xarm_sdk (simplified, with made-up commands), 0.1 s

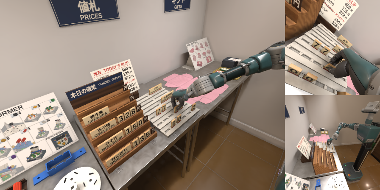R 524 -211 30, 12 0 -99, 99 0 12, 3, tips 15 38 124, 23 56 125, 6 56 125, -10 40 63, -21 39 57. Base. Camera 152 292 519, 68 -49 -54, -63 -77 -9
arm.set_servo_cartesian([524.2, -210.9, 29.8, 173.2, -0.1, 90.3])
arm.set_gripper_position(27)
arm.move_thumb(15.1, 37.7, 123.9)
arm.move_index(23.2, 55.7, 125.5)
arm.move_middle(5.9, 55.8, 124.8)
arm.move_ring(-9.9, 39.9, 63.5)
arm.move_little(-20.9, 39.1, 57.2)
base.move(0.0, 0.0, 0.0)

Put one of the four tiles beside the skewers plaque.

arm.set_servo_cartesian([526.1, -206.6, 53.1, 173.1, -0.1, 90.3])
arm.set_gripper_position(0)
arm.move_thumb(17.1, 54.2, 118.1)
arm.move_index(21.6, 47.3, 121.7)
arm.move_middle(6.0, 46.8, 121.0)
arm.move_ring(-10.0, 39.9, 61.2)
arm.move_little(-20.3, 40.1, 55.0)
base.move(0.1, -0.1, 0.0)
